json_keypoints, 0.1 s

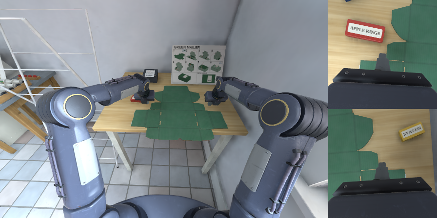R 639 -264 853, 44 0 -90, 0 -100 0, 0. L 635 133 855, 44 1 -90, 1 -100 0, 0. Base. Camera 56 3 1347, 73 3 -69, 4 -100 0
{"right": {"points": [585.9, -264.6, 961.1, 638.5, -254.3, 853.3, 638.6, -274.3, 853.3]}, "left": {"points": [582.6, 132.4, 962.6, 635.2, 123.1, 854.7, 635.1, 143.1, 854.8]}, "base": [0.0, 0.0, 0.000]}

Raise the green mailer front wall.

{"right": {"points": [585.1, -264.6, 943.0, 637.9, -254.4, 835.2, 637.9, -274.4, 835.2]}, "left": {"points": [582.6, 132.7, 943.0, 635.5, 123.3, 835.2, 635.4, 143.3, 835.3]}, "base": [0.1, 0.2, 0.000]}
